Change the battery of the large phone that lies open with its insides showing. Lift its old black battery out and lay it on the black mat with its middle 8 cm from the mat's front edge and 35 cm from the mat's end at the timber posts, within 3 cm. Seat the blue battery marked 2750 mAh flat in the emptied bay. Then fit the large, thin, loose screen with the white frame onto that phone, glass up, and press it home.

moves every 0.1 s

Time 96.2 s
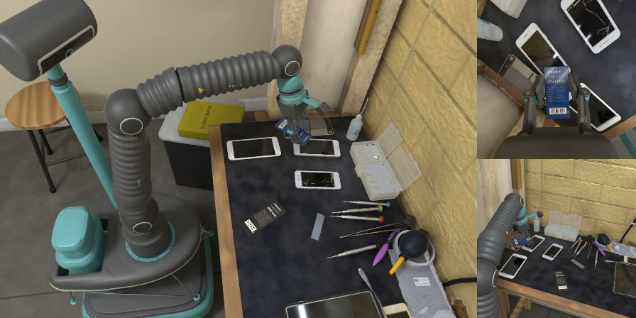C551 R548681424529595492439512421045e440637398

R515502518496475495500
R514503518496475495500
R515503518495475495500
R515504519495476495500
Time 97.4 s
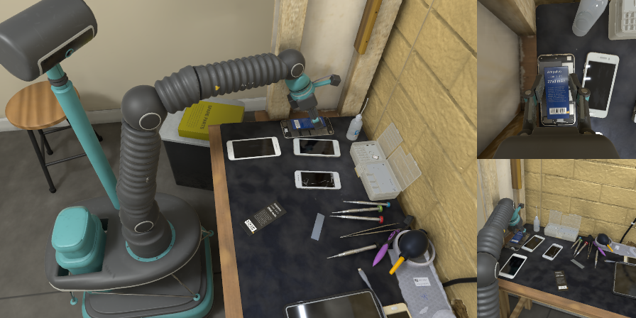C551 R563689446545589505511500401045e448639403

R500503502
hold
hold
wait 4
R500500501
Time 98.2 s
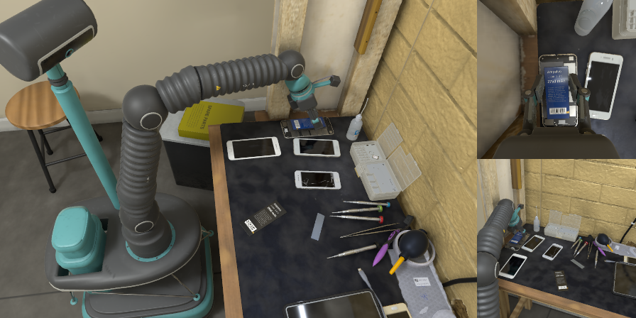C551 R563690446545589505511500401045e448639403

R500501502501500499500
R500503503502501498500
R499504504503501498500
R499504503502500498500
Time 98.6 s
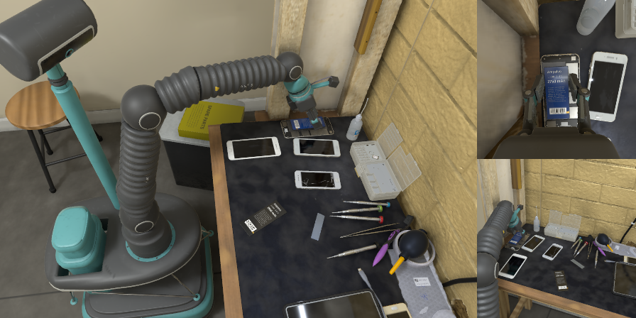C551 R562691447547588507510502401045e447639403

R500504502501500498500
R500504501
R500503501
R500502500
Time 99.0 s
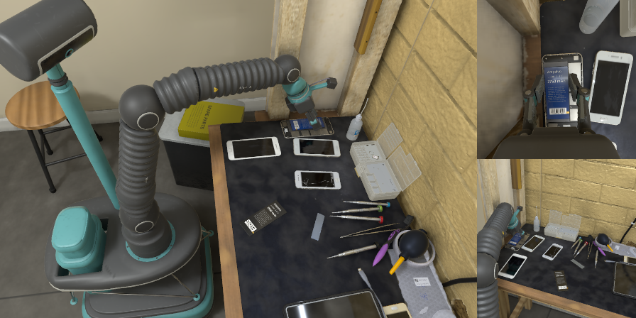C551 R562693448549587508510503401045e447639403

R500502500500500500510
R500501499500500500508
hold
hold
hold
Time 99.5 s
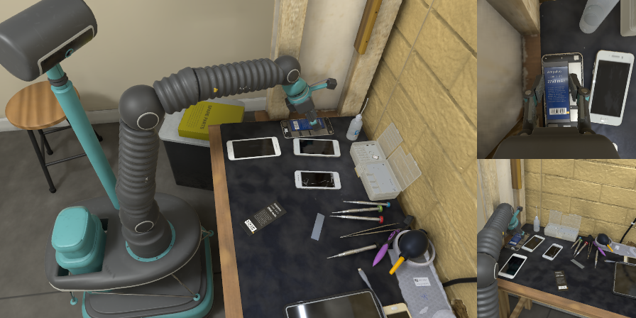C551 R562693448549587508510503401045e447638403

hold
hold
hold
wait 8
R500498500
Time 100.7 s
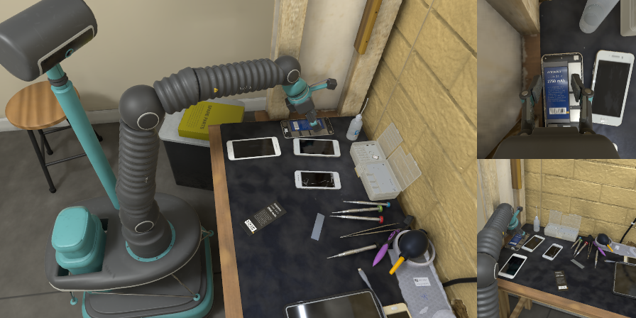C551 R562693448549587508510503401053e447639403

R500496500500500500460
R500495499500499500460
R499495499500499501460
R498496499499498501500
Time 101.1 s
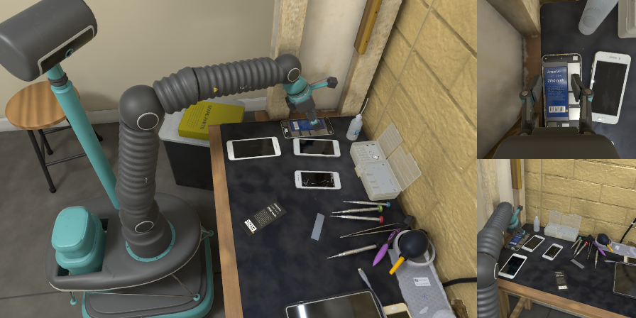C551 R562691448548587508511503401050e447638402

R497498499499497501460
R497500499499496501464
R497500498499497502500
R497500498498497502500
